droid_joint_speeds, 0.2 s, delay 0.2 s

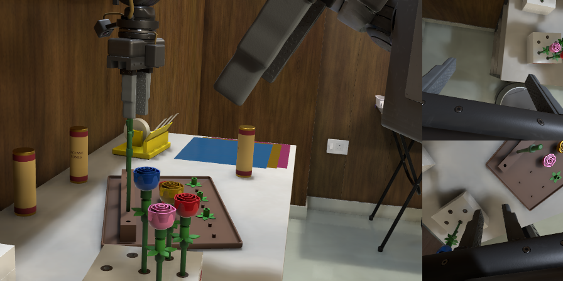R joints 120 26 -122 96 -69 25 11, 557 -241 273, 0 1 -100, -57 -82 -1, 30. L joints -30 128 49 122 -56 15 134, 509 312 409, 45 -22 -87, -45 -89 0, 110. Torso joints 782. Base. Camera 617 683 451, -20 -95 -24, -98 19 6

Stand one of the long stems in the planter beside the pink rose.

[0.04, 0.31, -0.33, -0.11, 0.13, -0.02, -0.28, 0.72, 0.00, 0.01, 0.00, 0.01, 0.00, -0.01, 0.01, 0.00, 0.002, 0.000, 0.000, 0.00]
